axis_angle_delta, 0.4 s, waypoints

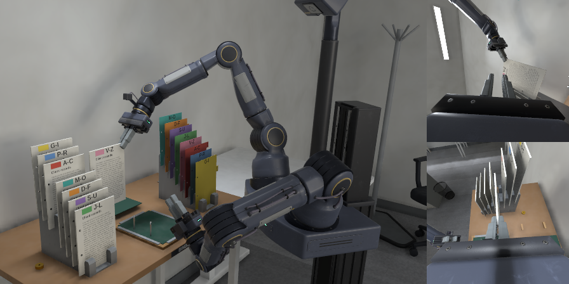R 592 -250 333, 54 45 -71, 62 -79 -3, 3. L 449 -91 180, 44 -55 71, 44 -55 -71, 18. Base. Camera 718 1175 746, -29 -92 -27, -95 29 4

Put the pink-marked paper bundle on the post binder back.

right position: -4.7 -2.0 0.4; rotation: 0.80 0.61 0.02 14.3; gripper: 0.0
left position: 0.0 0.0 0.0
base: 0.0 0.0 0.0
